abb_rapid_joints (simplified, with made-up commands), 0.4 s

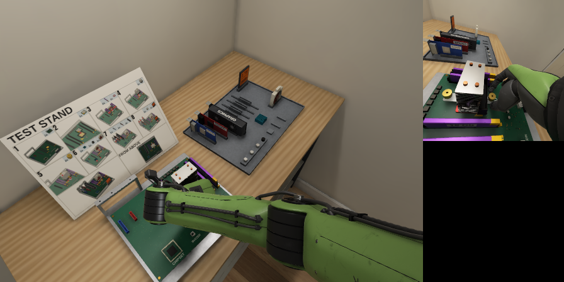R joints 8 35 58 -92 148, 313 -573 58, 11 -28 -95, -91 -41 2, 8, tips 6 31 125, 24 64 125, 6 45 70, -10 41 63. Torso joints 898. Base. Camera 273 -237 730, -1 -63 -78, -100 2 0
MoveAbsJ [8.3,34.7,57.6,-92.2,148.1], v10, fine, tool0;
g_MoveTo 8.3;
Set_thumb [5.7,31.2,124.6];
Set_index [24.3,64.1,125.4];
Set_middle [6.2,45.0,70.0];
Set_ring [-9.8,41.4,62.6];
Set_torso [898.4];
Set_base [0.0,0.0,0.0];

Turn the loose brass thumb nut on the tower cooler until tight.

MoveAbsJ [8.4,34.6,57.4,-92.1,148.0], v10, fine, tool0;
g_MoveTo 0.0;
Set_thumb [11.7,48.7,122.9];
Set_index [22.9,47.3,121.7];
Set_middle [6.2,44.9,69.2];
Set_ring [-9.8,41.4,62.7];
